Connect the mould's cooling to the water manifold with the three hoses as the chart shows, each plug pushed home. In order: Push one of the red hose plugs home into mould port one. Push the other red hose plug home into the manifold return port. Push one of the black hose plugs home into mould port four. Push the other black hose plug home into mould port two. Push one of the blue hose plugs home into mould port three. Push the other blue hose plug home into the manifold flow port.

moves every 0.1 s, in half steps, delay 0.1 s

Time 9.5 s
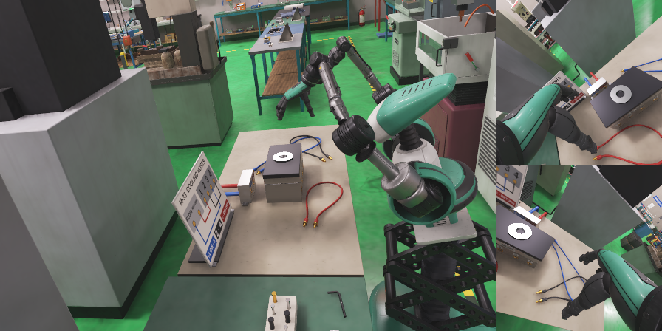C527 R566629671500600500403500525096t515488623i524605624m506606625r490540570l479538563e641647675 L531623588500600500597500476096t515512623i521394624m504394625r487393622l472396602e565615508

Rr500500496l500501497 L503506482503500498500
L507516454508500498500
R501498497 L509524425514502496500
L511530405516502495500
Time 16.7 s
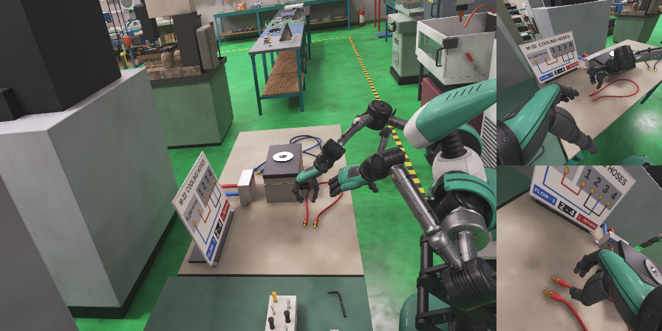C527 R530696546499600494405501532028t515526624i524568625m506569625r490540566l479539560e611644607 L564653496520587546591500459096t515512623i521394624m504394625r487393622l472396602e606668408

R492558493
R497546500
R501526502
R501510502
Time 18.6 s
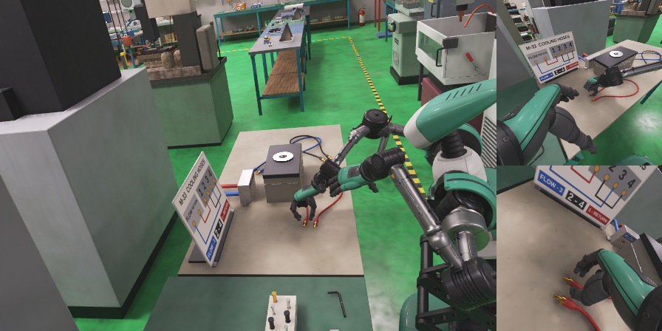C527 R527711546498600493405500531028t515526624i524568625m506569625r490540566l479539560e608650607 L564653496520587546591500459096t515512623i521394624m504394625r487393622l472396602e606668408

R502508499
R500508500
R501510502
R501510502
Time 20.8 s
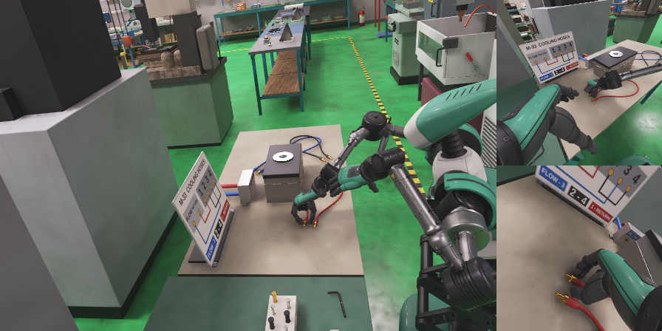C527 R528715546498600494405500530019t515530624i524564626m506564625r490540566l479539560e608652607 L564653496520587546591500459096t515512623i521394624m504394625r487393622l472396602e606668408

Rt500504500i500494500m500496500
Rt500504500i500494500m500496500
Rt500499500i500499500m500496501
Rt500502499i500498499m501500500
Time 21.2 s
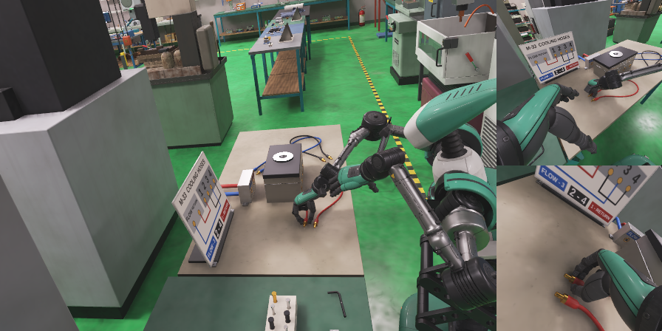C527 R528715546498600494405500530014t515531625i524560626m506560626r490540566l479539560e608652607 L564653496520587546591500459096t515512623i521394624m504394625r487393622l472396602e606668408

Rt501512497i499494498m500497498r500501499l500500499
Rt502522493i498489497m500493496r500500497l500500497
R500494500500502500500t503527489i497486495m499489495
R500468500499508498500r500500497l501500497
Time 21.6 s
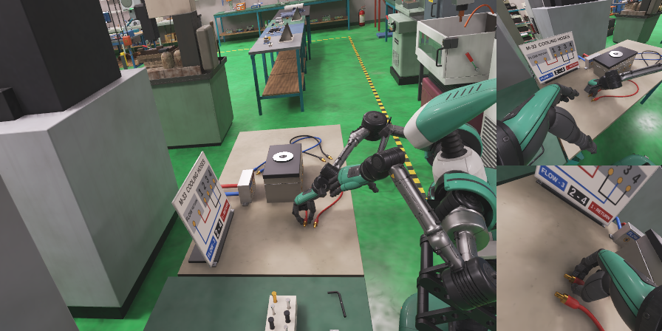C527 R528714547498600494405500530010t515534624i524559626m507560625r490540563l479539557e608652607 L564653496520587546591500459096t515512623i521394624m504394625r487393622l472396602e606668408

R501442502498516497500i497485494m499488495r500500497
R510442513496526495500t504525490r500500497l500500498
R520460525495532494500r500500497l500500498
R526482536493536495500e514484517
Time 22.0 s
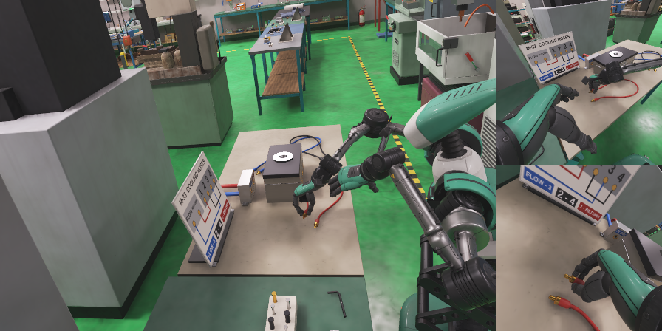C527 R530704549500600491411504546010t514534624i524558626m506560625r491540560l479540554e609648607 L564653496520587546591500459096t515512623i521394624m504394625r487393622l472396602e606668408

R530494540492536496500r500501497l500501498e515486522
R531500542492536493500e514494524
R531500542492536493500e513496523
R530500540492536493500m499488494r499501499l500501499e515494522
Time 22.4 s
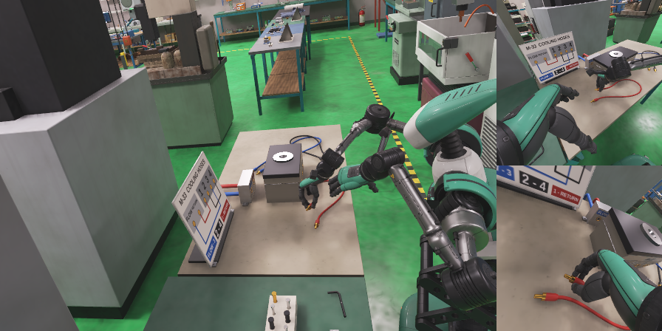C527 R536704557500599485427511567010t515534624i524558626m507560625r491541557l479540552e612646612 L564653496520587546591500459096t515512623i521394624m504394625r487393622l472396602e606668408

R530500540493536495500
R531502539493534495500
R532504541492534493500r500502499l500501499
R531500542491536495500
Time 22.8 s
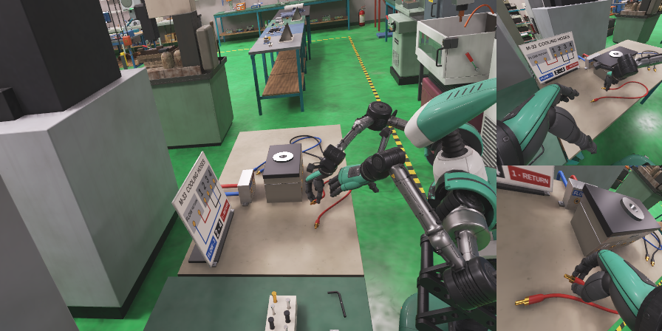C527 R542704566499598479447517583010t515534624i524558626m506560625r490542556l478542551e615646617 L564653496520587546591500459096t515512623i521394624m504394625r487393622l472396602e607668408

R531500542491536495500
R530502540492536493500
R531500539492536493500
R531500539493534495500e523496525
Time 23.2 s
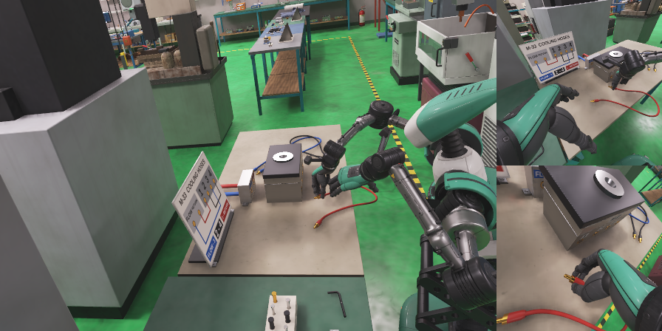C527 R548704574496596473472524593010t515534624i524558626m506560625r490543556l478542551e619647623 L564653496520587546591500459096t515512623i521394624m504394625r487393622l472396602e607668408

R531502539493534495500
R531502539491534495500
R530500540491534495500
R526500536493530495500
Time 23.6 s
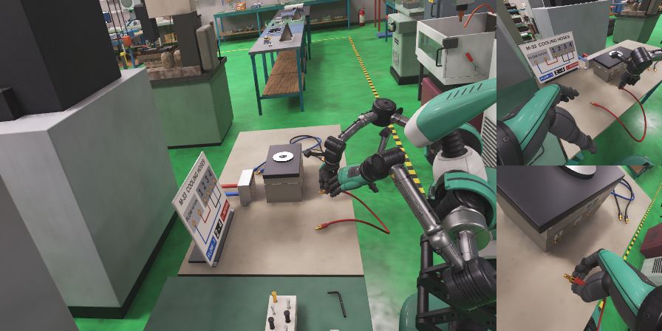C527 R554705583491595469496531595010t515534624i524558626m506560625r490543556l478542551e624648629 L564653496520587546591500459096t515512623i521394624m504394625r487393622l472396602e607668408

R522500528495526494500
R517500522496520495500
R514500517496516498500
R507500509
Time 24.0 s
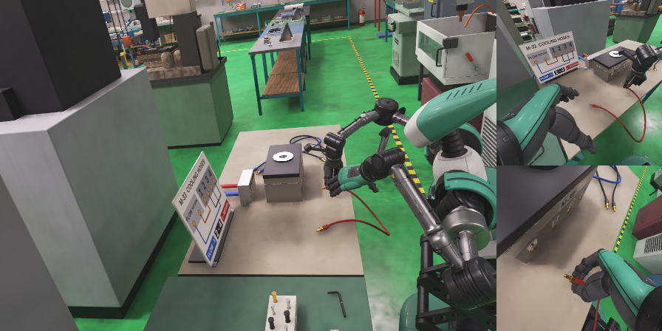C527 R558705588489594467512534593010t515534624i524558626m506560625r490543556l478542551e627649632 L564653496520587546591500459096t515512623i521394624m504394625r487393622l472396602e607668408

hold
hold
R500500500502500499500
hold
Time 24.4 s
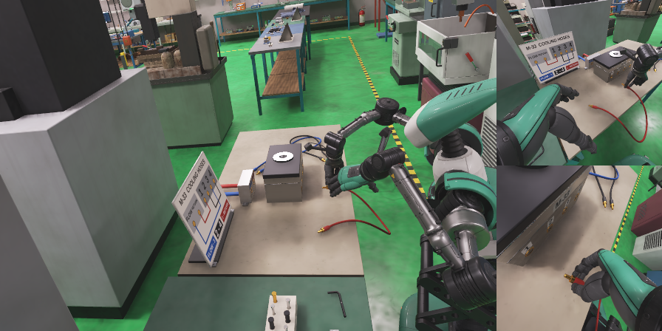C527 R558705588489594467513534593010t515534624i524558626m506560625r490543556l478542551e628649632 L564653496520587546591500459096t515512623i521394624m504394625r487393622l472396602e607668408

hold
hold
hold
hold
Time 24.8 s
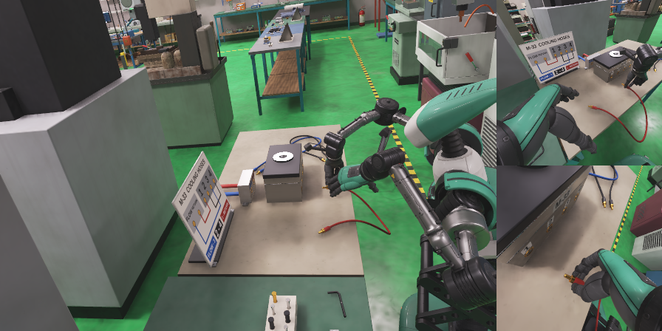C527 R558705588489594468513534593010t515534624i524558626m506560625r490543556l478542551e627649632 L564653496520587546591500459096t515512623i521394624m504394625r487393622l472396602e607668408

hold
hold
R496498501
R469498506499504496500
R440498512497508492500e461500464
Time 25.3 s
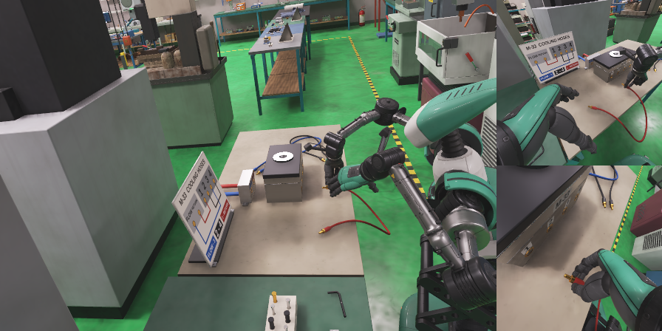C527 R557705589489594468514534593010t515534624i524558626m506560625r490543556l478542551e626649631 L564653496520587546591500459096t515512623i521394624m504394625r487393622l472396602e607668408

R427500512498508491500
R430500512501508494500
R446498509
R462498507t505525490
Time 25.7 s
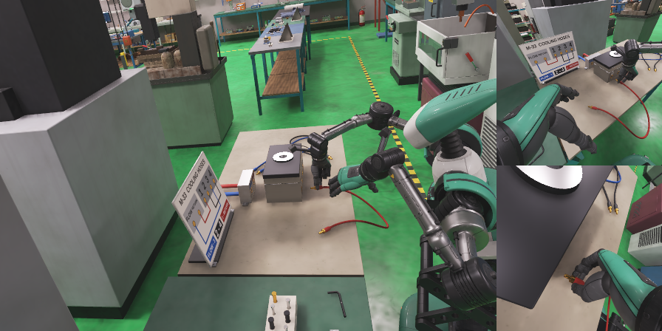C527 R543705591493594467521534592010t515534624i524558626m506560625r490543556l478542551e617650622 L563653496520587546591500459096t515512623i521394624m504394625r487393622l472396602e606668408

R480498503
hold
hold
hold
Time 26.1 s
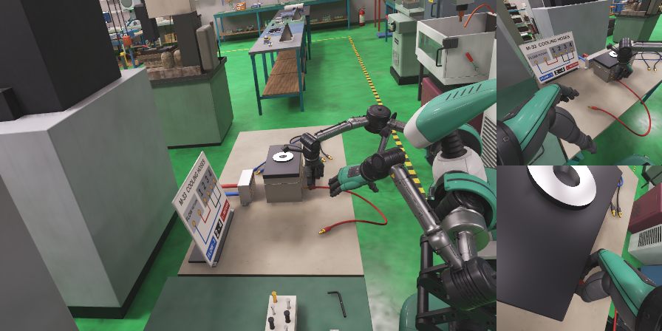C527 R539705592492594467521534592010t515534624i524559626m506559625r490543556l478542551e615651620 L564653496520587546591500459096t515512623i521394624m504394625r487393622l472396602e606668408

hold
R497500500
R494502499
R490502500
R488500502
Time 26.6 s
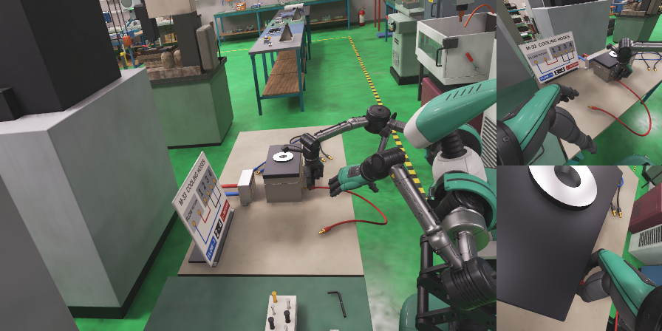C527 R538705592492594467521534592010t515534624i524559626m506559625r490543556l478542551e615651619 L564653496520587546591500459096t515512623i521394624m504394625r487393622l472396602e606668408

R488498502
R490498503
hold
hold
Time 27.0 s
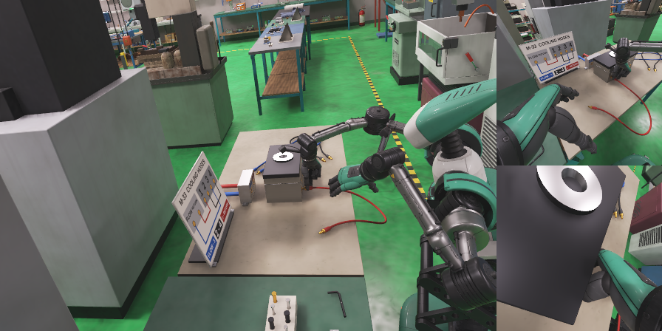C527 R536705592492594467521533592010t515534624i524559626m506559625r490543556l478542551e613651617 L564653496520587546591500459096t515512623i521394624m504394625r487393622l472396602e606668408

hold
R493500501
R487500500
R484500500
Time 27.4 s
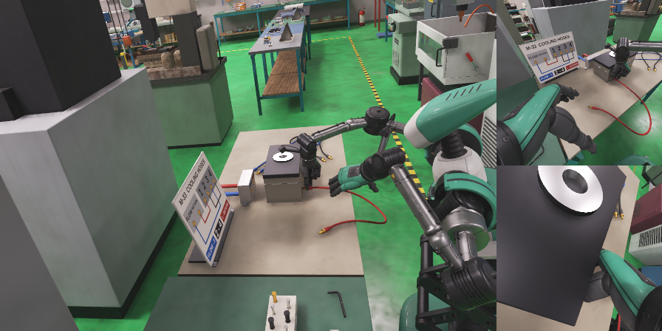C527 R536705592492594468521533592010t514534624i524559626m506559625r490543556l478542551e613652616 L564653496520587546591500459096t515512623i521394624m504394625r487393622l472396602e606668408

R483500501
hold
hold
Rt504525490m499489495
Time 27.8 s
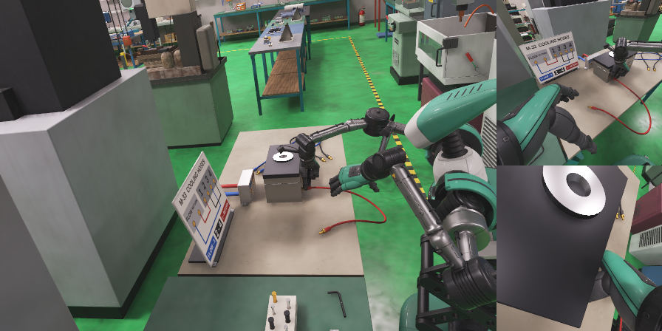C527 R535705592491594468521533592010t514534624i523559626m506560625r490543556l478542551e612652616 L564653496520587546591500459096t515512623i521394624m504394625r487393622l472396602e606668408

R490498500
hold
hold
R497502500500500500500
hold
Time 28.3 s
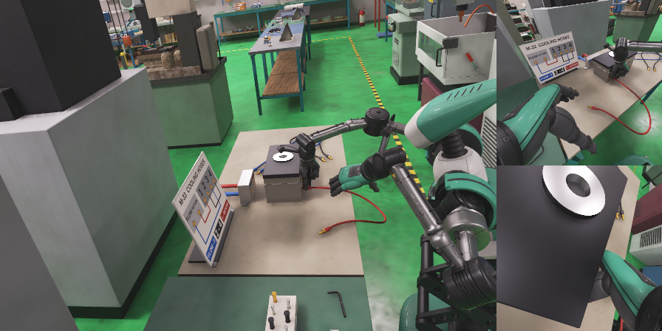C527 R534705592491594468521533592010t513534624i523559626m505560625r490543556l478542551e613652616 L564653496520587546591500459096t515512623i521394624m504394625r487393622l472396602e606668408

hold
hold
R500500500500500500500
hold
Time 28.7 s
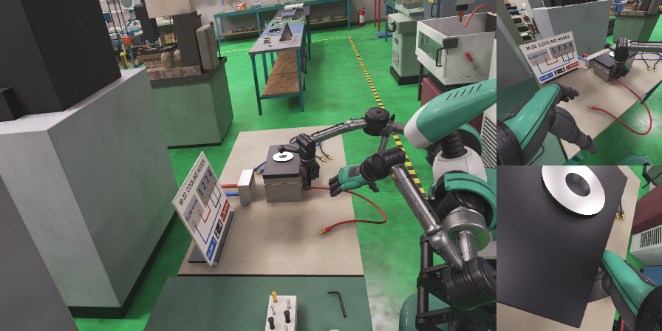C527 R535705592490594468521533592010t513534624i523559626m505560625r490543556l478542551e613652617 L564653496520587546591500459096t515512623i521394624m504394625r487393622l472396602e606668408

R497500500
hold
hold
R500500500
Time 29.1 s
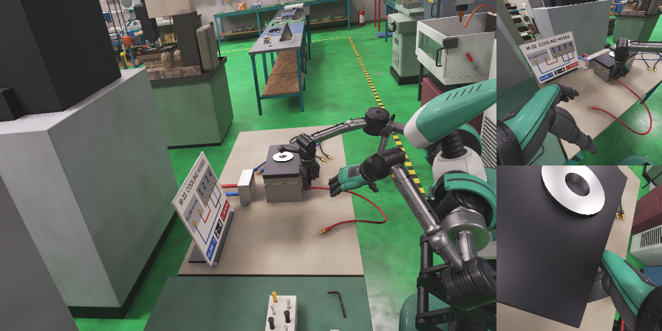C527 R535705592490594468521533592010t514534624i523559626m505560625r490543556l478542551e613652617 L564653496520587546591500459096t515512623i521394624m504394625r487393622l472396602e606668408

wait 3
Rt502516495i499491497m500493497
Rt500503499i500498499m500499499
Rt500499500i500501500m500501500
Rt500499500i499501500m500501500
Rt500499500i499502500m500502500
Rt500498500i500502500m500502500
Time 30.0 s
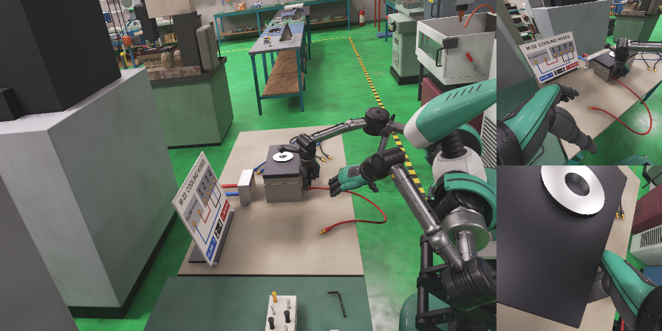C527 R535705592490594468521533592014t513532624i523561626m505562625r490543556l478542551e613652617 L564653496520587546591500459096t515512623i521394624m504394625r487393622l472396602e606668408

Rt500497500i500503500m500503500
Rm500501500
Ri500501500m500499500
Rt501499500
R504500499500498500500t501499499
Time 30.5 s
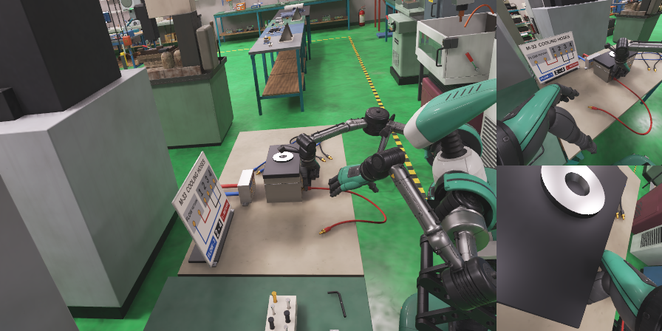C527 R535705592490594468521533592019t513529624i523564626m505563625r490543556l478542551e613652617 L564653496520587546591500459096t515512623i521394624m504394625r487393622l472396602e606668408

R518500496498494501500
R529500495498490504500i500501500r500500501l500500501
R532500495499490506500t500501501m500501500r500498504l501498503
R525500496499492506500t501501501r500499503l501497504
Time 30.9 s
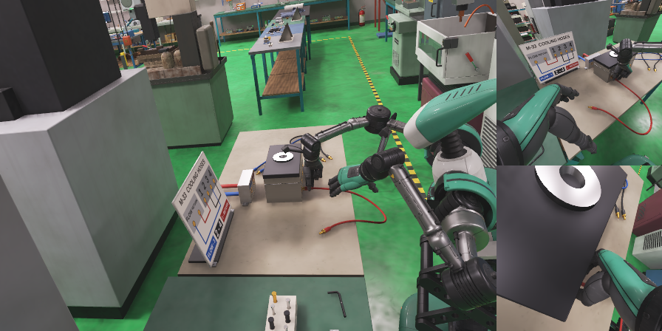C527 R539706592490594467515534593020t514528624i523564626m505563625r490542557l478542552e617651622 L564653496520587546591500459096t515512623i521394624m504394625r487393622l472396602e606668408

Ri500500499m501501500r500498506l500499503
R502498499500498500500t501501500l500499502
R500498500r500500504l500500502
Rr500500502
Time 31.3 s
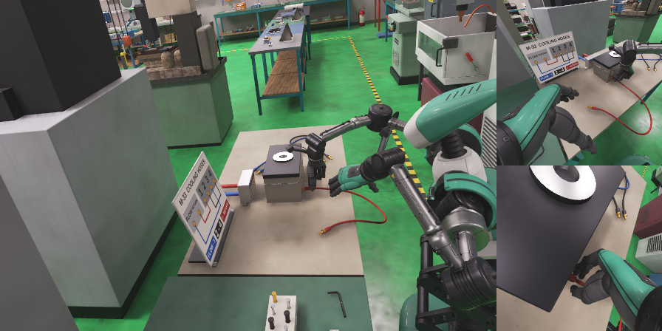C527 R541706591489594467512535593020t515529624i523564625m506564625r490541564l478540556e618651624 L564653496520587546591500459096t515512623i521394624m504394625r487393622l472396602e606668408

Rt500505500i500496500m500496500r500500503l501499504
Rm500495500l501499503
R500500500t500505500i500496500m500495500
Rt500505500i500496500m500495500
Rt500504500i500501500m500495500
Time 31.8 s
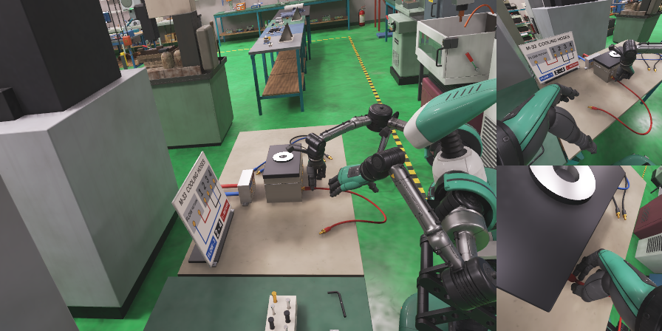C527 R541706591489594467512535593010t515535624i523560625m506559625r490540566l479539559e618651624 L564653496520587546591500459096t515512623i521394624m504394625r487393622l472396602e606668408

Rt500501500m500495500
R493500501m500494500
R488500502t500500499m500493499
R484500502m500493499
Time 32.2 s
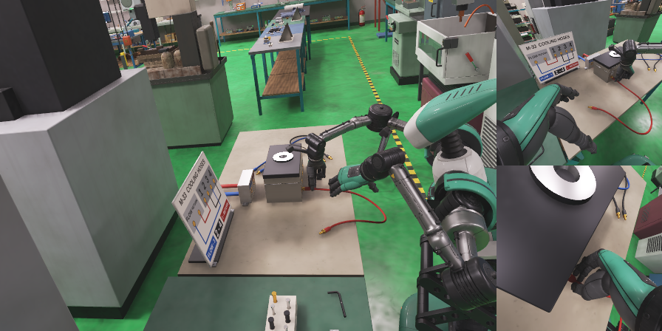C527 R540706591490594467512535593009t514534625i523562625m507554627r490540566l479539559e618651623 L564653496520587546591500459096t515512623i521394624m504394625r487393622l472396602e606668408

R483498501t502517495i499494498m499492496r500500499l500500499
Rt505535486i498485495m498486491r500500497l500501498
R487500500t509548473i497479491m497479485l501500497
R487500503t509547472i497480491m497477484r500500497l501500497
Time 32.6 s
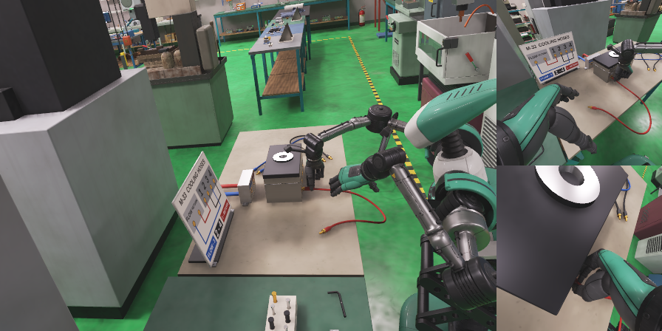C527 R539706591490594467512535593006t513535625i523559625m508554626r490540564l479539558e617652622 L564653496520587546591500459096t515512623i521394624m504394625r487393622l472396602e606668408

R482500504r500500497l501500498
Rm497476484r500500497l500500498
R483500501t509547472r500500497l500500498
Rm498475484r500500497l500500498
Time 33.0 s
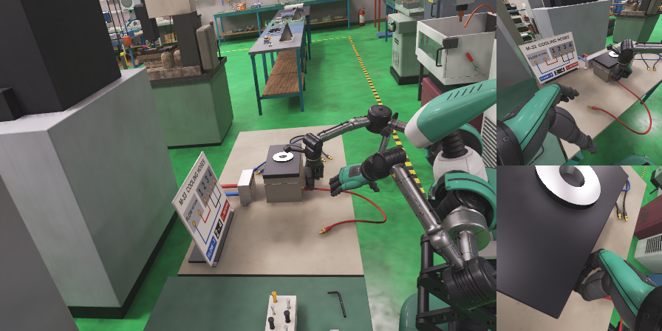C527 R539706592490594467513534593005t512536624i526558624m506554626r490540561l479539555e616652622 L564653496520587546591500459096t515512623i521394624m504394625r487393622l472396602e606668408

R482500499i494480491l500501498
Rr500501498
R484500500r500501498l500501499
R482500499l500501499
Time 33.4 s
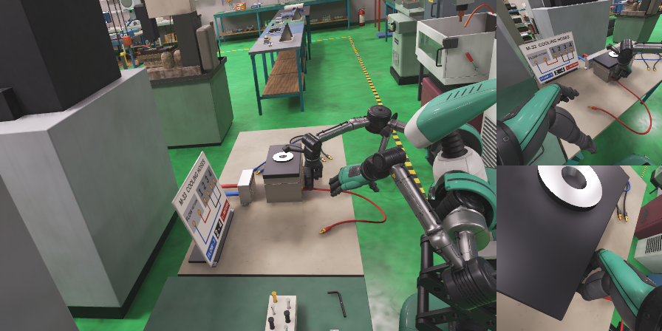C527 R538706592490594467513534593005t512536624i527558624m506554626r491541558l479540552e616652621 L564653496520587546591500459096t515512623i521394624m504394625r487393622l472396602e606668408

Rr499501499
hold
R480500498
R479500499r500501499l500501499
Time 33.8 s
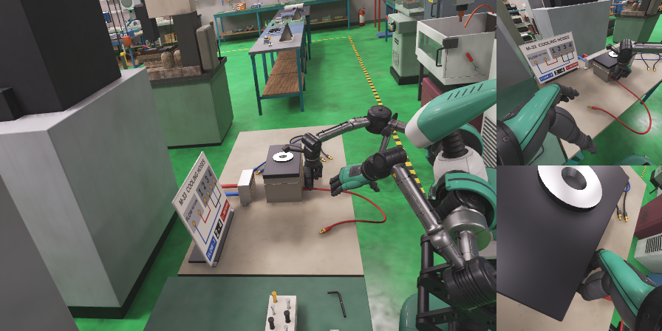C527 R538706592490594467513534593005t512536624i527557624m506554626r490542557l478541552e616652621 L565653496520587546591501459096t515512623i521394624m504394625r487393622l472396602e606668408

hold
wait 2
R478500497
hold
R479498496
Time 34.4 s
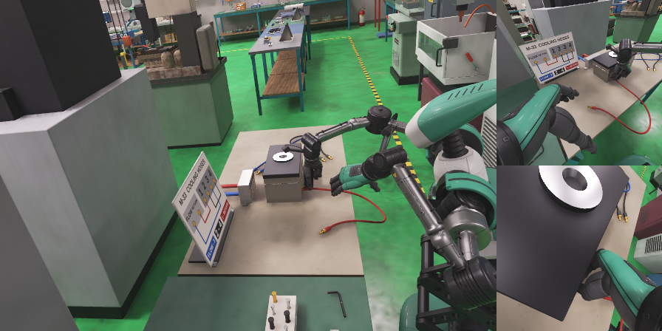C527 R538705592491594467513534593005t512536624i527558625m506554626r490542556l478542551e615652620 L565652496520587546591501459096t515512623i521394624m504394625r487393622l472396602e606668408

R478498495
hold
R476498496
hold
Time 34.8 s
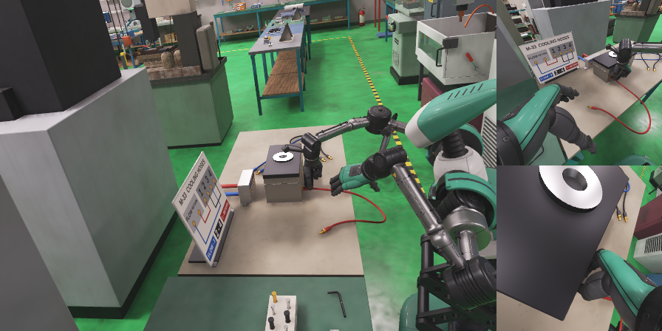C527 R538705592491594467513534593005t512536624i527558625m506554626r490542556l478542551e615652620 L565652496520587546591501459096t515512623i521394624m504394625r487393622l472396602e606668408

hold
R478498495
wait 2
R493500495500500503500t509545474i493481491m498476485r500501500
R494498492t506529486i495489495m500487491r500499502l500500502
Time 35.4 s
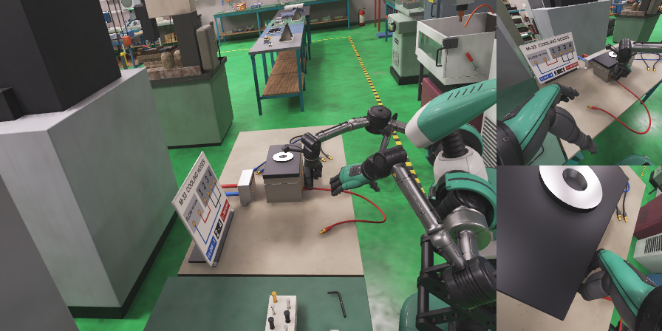C527 R538705592490594467513534593005t512536624i525558625m506554626r490543556l478542551e616652621 L565652496520587546591501459096t515512623i521394624m504394625r487393622l472396602e606668408

R492498493500498503500t503504497i499502499m500504497r500498506l501498506
Rt502491500i501508501m499512499r500498508
R490498497t502489501i500507501m498512500r500499507l500499503
Rt502488501i500505500m499509500l500500502
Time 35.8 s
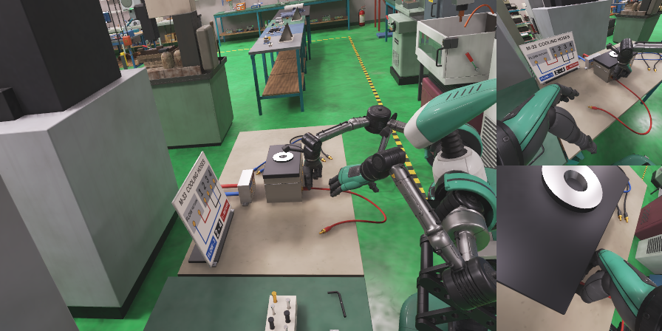C527 R537705591489594467512534593021t515530624i524566625m507565625r490540564l479540556e615652621 L564653496520587546591500460096t515512623i521394624m504394625r487393622l472396602e606668408

Rt501496500i500502500m500502500r500500502
Ri499500500m500499500l500500502
R504498502t500501500i500499500
R504498502
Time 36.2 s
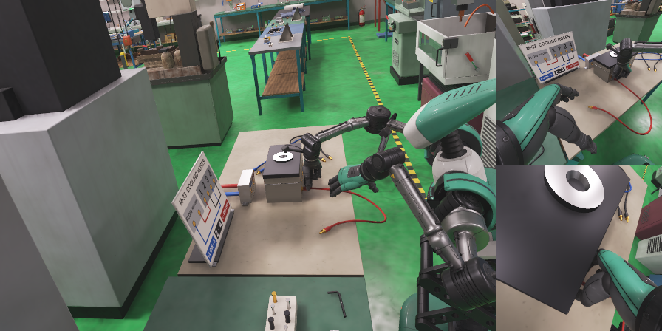C527 R537705591489594467512534593026t515526624i523567625m506567625r490540566l478540558e616652621 L564653496520587546591500459096t515512623i521394624m504394625r487393622l472396602e606668408

R504500502l501499501
hold
hold
R507472499t500499500i500501500m500501500 L500526500
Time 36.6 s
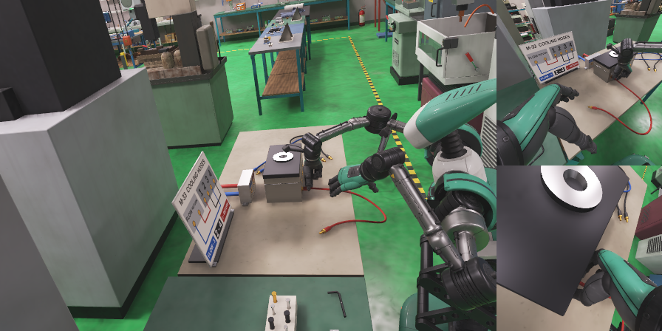C527 R537705592489594467512534593026t515526624i524567625m506567625r490540566l479539559e616652622 L564653496520587546591500459096t515512623i521394624m504394625r487393622l472396602e606668408

R515444496 L502554499
R521422491m500501500 L503566498
R522418483 L503562500
R517432461e498464478 L501554502
